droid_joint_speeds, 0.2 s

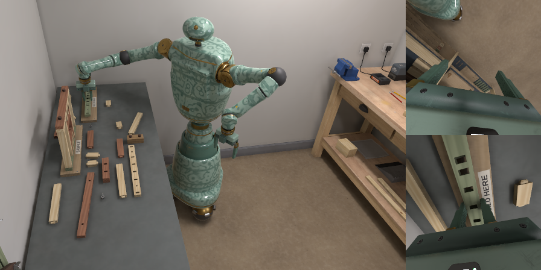R joints 46 61 -32 73 103 -113 -19, 477 -540 886, 0 0 -100, -82 58 0, 31. L joints -3 116 -22 130 106 -57 51, 310 422 928, 0 0 -100, 1 100 0, 110. Torso joints 325. Base. Camera 1452 1150 2021, -64 -49 -60, -65 76 7

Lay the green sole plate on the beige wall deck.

[-0.01, -0.02, 0.00, -0.02, -0.03, 0.03, -0.03, 0.81, 0.00, 0.00, 0.00, 0.00, 0.00, 0.00, 0.00, 0.00, 0.000, 0.000, 0.000, 0.00]
